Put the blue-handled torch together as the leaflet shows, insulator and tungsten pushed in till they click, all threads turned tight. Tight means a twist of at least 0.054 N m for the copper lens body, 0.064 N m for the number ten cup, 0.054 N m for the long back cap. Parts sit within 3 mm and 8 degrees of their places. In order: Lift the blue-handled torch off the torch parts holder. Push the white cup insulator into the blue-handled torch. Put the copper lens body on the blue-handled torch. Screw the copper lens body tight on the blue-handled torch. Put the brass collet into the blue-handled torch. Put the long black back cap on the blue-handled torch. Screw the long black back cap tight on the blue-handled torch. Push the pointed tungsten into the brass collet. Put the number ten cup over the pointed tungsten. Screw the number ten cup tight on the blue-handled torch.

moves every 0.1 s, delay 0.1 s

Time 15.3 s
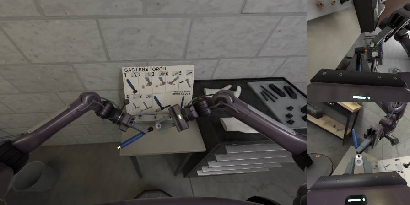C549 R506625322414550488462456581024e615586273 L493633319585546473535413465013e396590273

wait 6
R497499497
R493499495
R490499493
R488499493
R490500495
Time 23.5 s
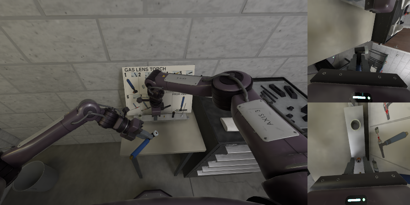C549 R504658357500600500495500600026e557560312 L499636312577564491564423500013e393593266

R501499499500500500474
hold
hold
hold
hold
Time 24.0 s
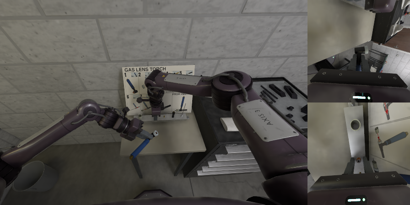C549 R504658357500600500495500600022e557560312 L499636312577564491564423500013e393593266

hold
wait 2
R501496498
R501493498
R502487497500499501500
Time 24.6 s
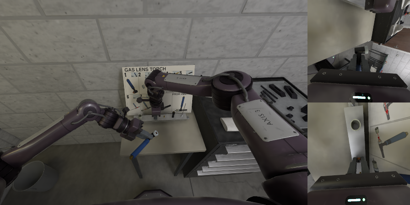C549 R504657356500600500495500600013e557559312 L499636312577564491564423500013e393593266

R504483495500497503500
R508479488499493508500
R512476478498489515500
R515473468498484521500
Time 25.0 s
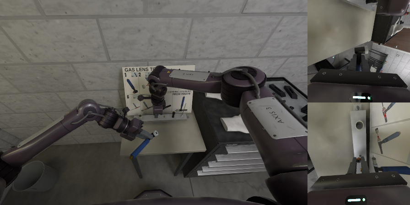C549 R506651354494600499489500599013e566555312 L499636312577563491564423500013e394593266

R514471460500480526500
R509471455502479528500
R504472453503480528500
R500475454504481528500
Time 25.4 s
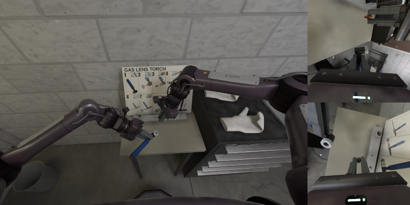C549 R510639338461592494464491593013e597555301 L498636312577564491564423500013e393593266

R497479457505483526500
R494485467505488520500
R494493478503493513500
R495499488501496507500
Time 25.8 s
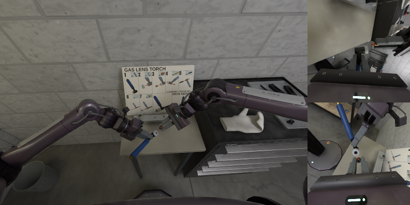C549 R510630322433573487450468581013e615559286 L498636313577564491564423500013e393593266

R496501496
hold
R499500498
hold
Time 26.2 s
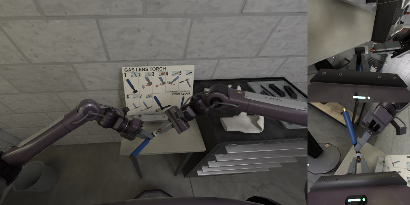C549 R508630319429569485450464579013e616560284 L498636313577564491564423500013e393593266

hold
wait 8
R500500499
hold
R499501498
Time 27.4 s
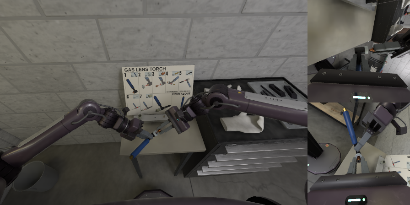C549 R508630319429569485450465579013e616560284 L498636313577564491564423500013e393593266

R498502498
R497503498
R497503498
R497503498
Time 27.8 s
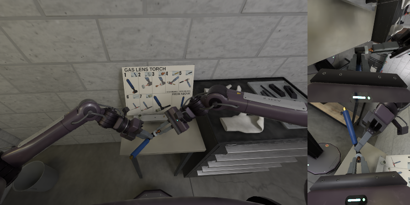C549 R507631318429569485449465579013e616560285 L498636313577564491564423500013e393593266

R497503499
R497502499
R498501498
R499500498
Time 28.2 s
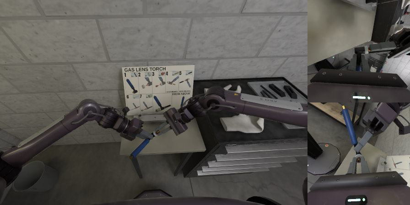C549 R506632318429569485450464579013e615561286 L499636313577564491564423501013e393593266

hold
hold
R499500499484515496504
R499500499468531493500
R499500498462536492500
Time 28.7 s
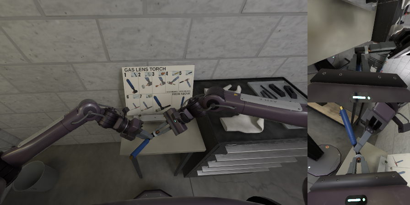C549 R506632318429569485457473586013e615562286 L498636313577564491564423501013e393593266

R500500498462537492500
R500500498462537492500e498506501
R500500498462537492500
R499500499462537492500
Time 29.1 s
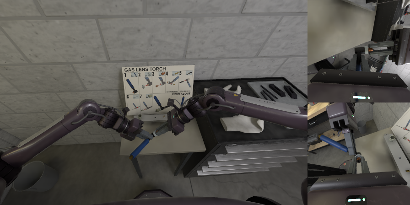C549 R506632318429569485510531595013e615565285 L498636312577564491564423500013e393593266

R499500498461537492500
R499500498461537492500
R499500498462537492500
R499500498462536492500e498504501
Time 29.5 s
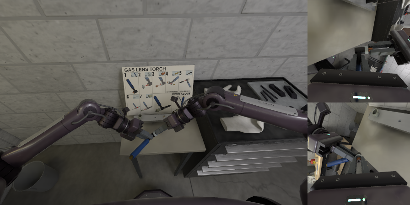C549 R506633318429569485558569543013e615568284 L498636312577564491564423500013e393593266

R500500498462537492500
R499500498462537491500
R499500498462537491500
R499500498462537492500
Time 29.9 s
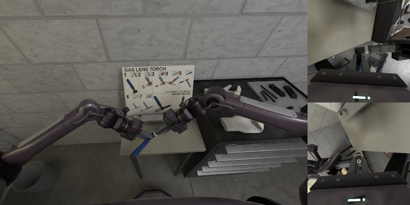C549 R506633318429569485569563465013e614571283 L498636312577564491564423500013e393593266

R499500498462537492500
R500499498462536492500
R499499498462537492500
R499500498462537492500
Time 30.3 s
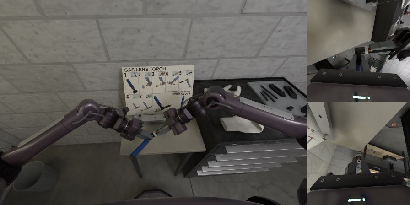C549 R506632318429569485536518409013e614574282 L498636313577564491564423500013e393593266

R499500498462537492500e497505501
R499500499462537492500
R500499499462537492500
R500500498462537492500
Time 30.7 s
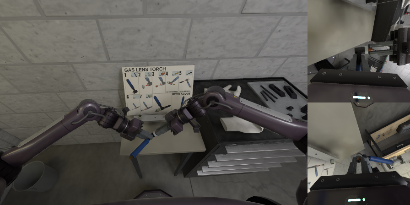C549 R506633318429569485480461410013e613577282 L498636313577564491564423500013e393593266

R499500498462537492510
R499500499462537493509
R499499499465534493500
R500499499478521495500e498501502
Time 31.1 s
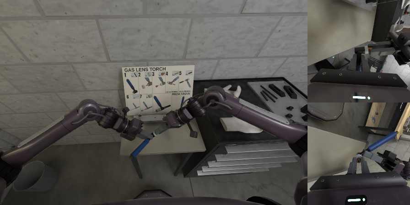C549 R506633318429569485437429469013e613580281 L498636313577564491564423500013e393593266

hold
hold
hold
hold
hold
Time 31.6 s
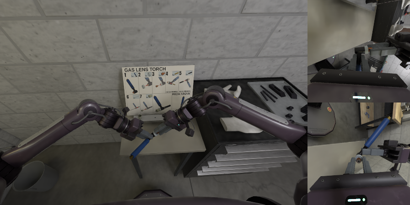C549 R506633318429569485431428495022e612581281 L499636313577564491564423500013e393593266

R500500499515485503500
R500500499531470507500
R500499499536465508500
R500499498536465507500
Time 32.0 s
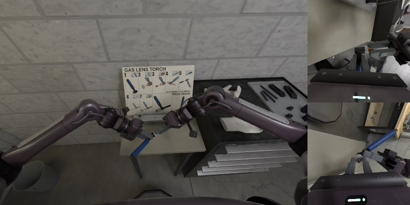C549 R506633318429569485443431455022e613580281 L499636313577564491564423500013e393593266

R500500499536465507500
R500499499537465508500
R500499499537465508500
R500499499536465508500
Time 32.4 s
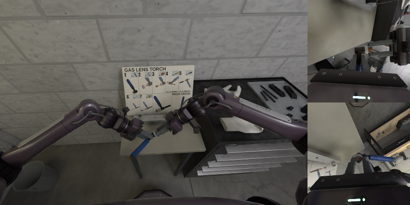C549 R506633318429569485488468406022e613577282 L499636313577564491564423500013e393593266

R500500499536465507500e500491505
R500500499537464507500
R500499499537464507500
R500499499536465508500
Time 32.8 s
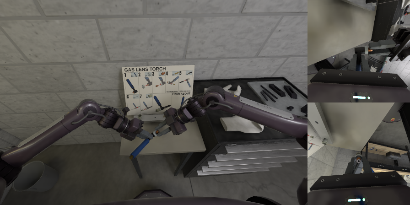C549 R506633318429569485541522412022e614573283 L498636313577564491564423500013e393593266

R500499498536465508500
R500499498537465507500
R500499499537465507500
R500499499536464508500
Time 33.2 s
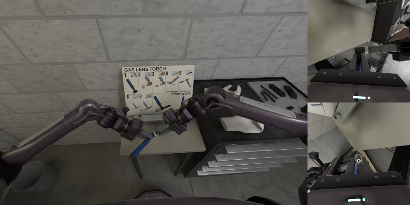C549 R506632318429569486570564468022e614571283 L498636313577564491564423500013e393593266

R500500499536464508500e499492504
R500500499536465507500
R500499499537465507500
R499499498536465508500
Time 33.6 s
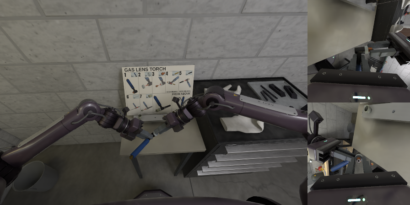C549 R506633318429569485559569543022e614568284 L498636313577564491564423500013e393593266

R500499499536464508500
R500500499536464507500
R500499499537465508500
R500499499536465508494
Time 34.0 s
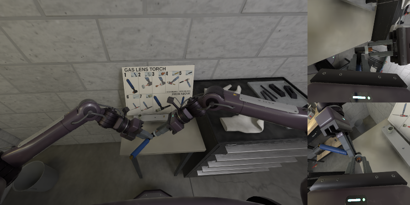C549 R506633318429569485520540590022e614565285 L498636313577564491564423500013e393593266

R500500499536465507500e498492504
R500499499534467507500
R500499499521479504500
R500499499507493501494
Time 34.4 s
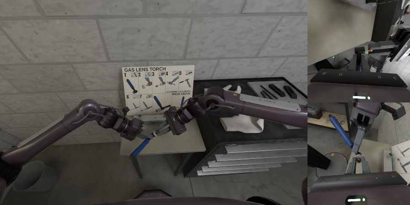C549 R506633318429569485464483592016e615562286 L498636313577564491564423500013e393593266

hold
R500500498500500500496
hold
R500500499500500500496
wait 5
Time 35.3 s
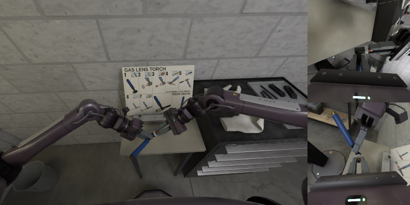C549 R506633318429569485462481590012e614562286 L498636313576564491564423501013e393593266

hold
R499500499
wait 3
R500500498485515497500
R500500498469530494500
R500500499464535493500
R499500499464535492500
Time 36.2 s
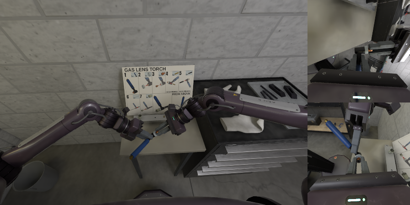C549 R506633318429569485483504598012e615564285 L498636312576564491564423500013e393593266

R499500499464536492500e499504500
R499500498464536492500
R500500498464535492500
R500500498464535493500
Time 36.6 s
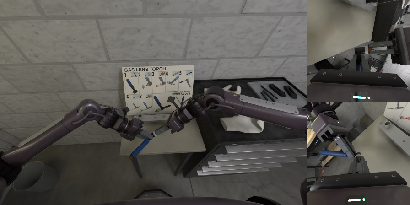C549 R506633318429569485530549582012e615566285 L498636313576564491564423500013e393593266

R499500499464535492500
R499500499464535492500
R499499498464536492500
R500500498464536492500
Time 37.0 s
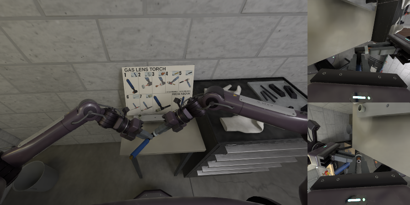C549 R506633318429569485568572510012e614569284 L498636313577564491564423500013e393593266

R500500498464535493500
R499500498463535493500e497504502
R499499499463535492500
R499499499464535492500
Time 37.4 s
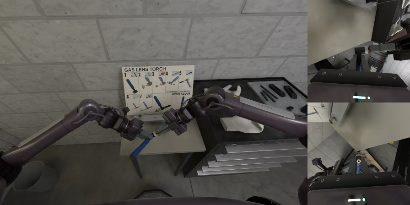C549 R506633318429569485561549438012e614572283 L498636312576564491564423500013e393593266

R499500498464535492500
R500500498464535492500
R500499499464535493500
R500500499464536493500
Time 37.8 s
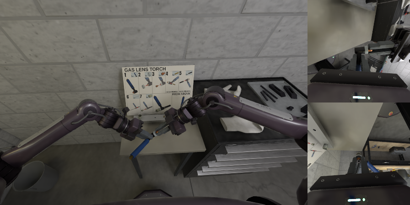C549 R506633318429569485518498402012e614575282 L498636313577564491564423500013e393593266

R499500499463535492500
R499499499463535492500
R499499499464535492500e498504501
R500500498464535492510
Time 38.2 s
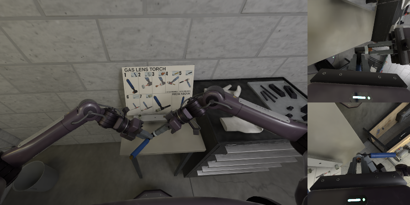C549 R506633318429569485465447423012e613578282 L498636313577564491564423501013e393593266

R500499499464536493500
R500499499467533493500
R500500499479520495500
R500500499493507498500
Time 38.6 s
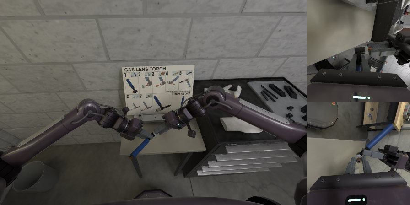C549 R506632318429569485432428486022e612580281 L498636313577564491564423500013e393593266

R499499499499501500500
hold
hold
hold
R500499499516485503500
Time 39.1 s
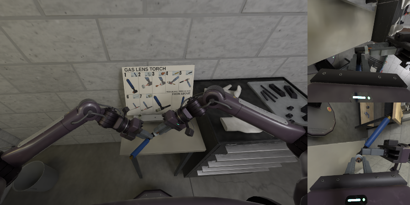C549 R506632318429569485431428495022e612581281 L499636313577564491564423500013e393593266

R500499499531470507500
R500499499536465508500
R501500499536465507500
R501500499536465507500
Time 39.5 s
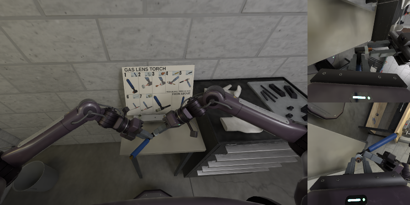C549 R506632318429569485447434447022e613579281 L499636313577564491564423500013e393593266

R500499499536465508500e500492504
R500499498536465508500
R500499499537465507500
R500500499537465507500
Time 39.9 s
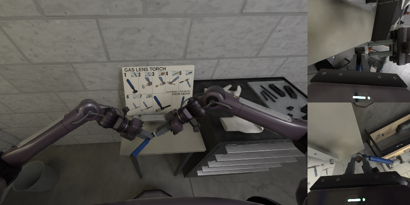C549 R506633318429569485495473404022e613576282 L498636313577564491564423500013e393593266

R500500499536464508500
R500499499536464508500
R500499499537465507500e500491504
R500500498537465507500
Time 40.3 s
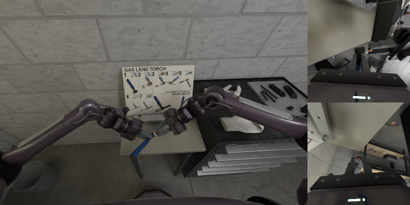C549 R506633318429569485546529416022e614574283 L498636313577564491564423500013e393593266

R500499499536465508500
R500499499536465508500
R500499499537465508500
R500500498536464507500
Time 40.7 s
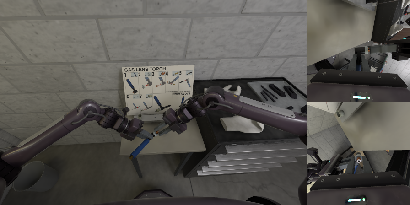C549 R506633318429569485570567477022e614571284 L499636313577564491564423500013e393593266

R500499498536464507500
R499499499536465508500e499491504
R500500499537465508500
R500499499537465508500
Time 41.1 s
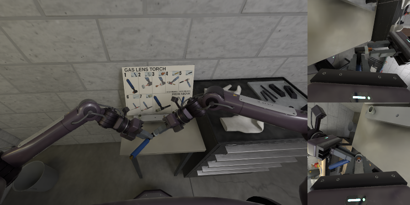C549 R506633318429569485554567551022e614567285 L499636313577564491564423500013e393593266

R500499499536464507500
R500499499536464507500
R500500499536465508494
R500500499536465508500
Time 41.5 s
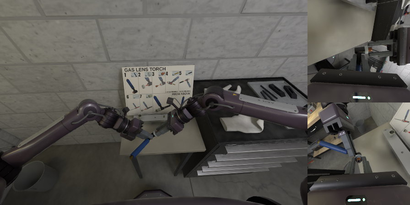C549 R506633318430569485506527596022e614565286 L498636313577564491564423500013e393593266

R500499498534467507500
R499499499521480504500
R500500499507493501494
R500499499
